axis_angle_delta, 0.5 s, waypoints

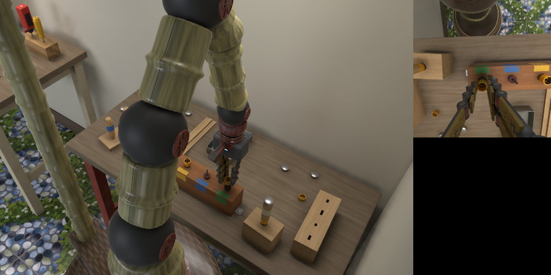R 407 141 942, 0 0 -100, -25 97 0, 21. Camera -124 -368 1871, 46 53 -72, 76 -65 1

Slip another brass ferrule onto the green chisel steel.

position: 0.0 0.0 -2.4; rotation: -0.22 -0.95 -0.20 0.2; gripper: 0.1
